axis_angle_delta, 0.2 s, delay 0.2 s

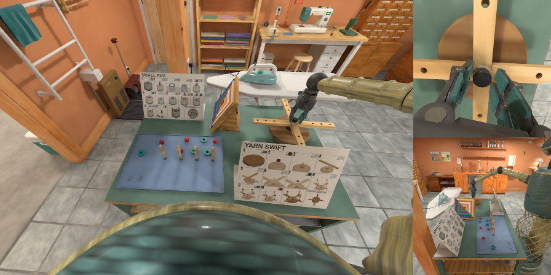R 837 -486 930, -1 0 -100, -27 -96 0, 40. Base. Head 3 50. Camera 127 3 1564, 64 4 -77, 6 -100 0

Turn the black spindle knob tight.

position: 0.0 0.0 0.0; rotation: -0.03 0.01 -1.00 0.6; gripper: 2.5
base: 0.0 0.0 0.0
